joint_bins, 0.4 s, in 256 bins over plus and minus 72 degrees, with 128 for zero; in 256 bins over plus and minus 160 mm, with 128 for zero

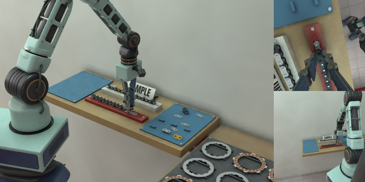R joints 28 29 -5 114 4 38 76, 403 -239 938, 0 0 -100, -93 38 0, 17. Torso joints 398. Base. Camera -1154 -693 1846, 85 23 -47, 26 -97 0

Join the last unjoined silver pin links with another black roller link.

128 130 128 128 128 126 128 20 128 128 128 128
